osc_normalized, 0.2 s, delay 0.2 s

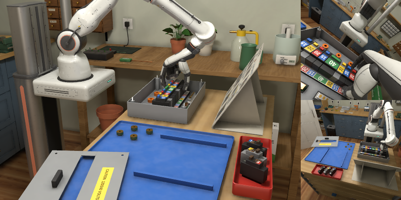R 519 133 62, 0 2 -100, -100 0 0, 49, tips 21 19 177, 21 114 178, 9 64 89, -14 61 79, -31 59 72. Base. Camera 958 -1366 599, -33 87 -36, 94 35 -2

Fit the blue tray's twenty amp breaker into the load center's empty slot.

[-0.001, 0.001, 0.131, 0.000, 0.000, 0.000, 0.06, 0.000, -0.029, 0.000, -0.001, 0.039, 0.000, 0.000, 0.000, 0.031, 0.000, -0.014, 0.040, -0.001, -0.007, 0.021, 0.000, 0.000, 0.000]
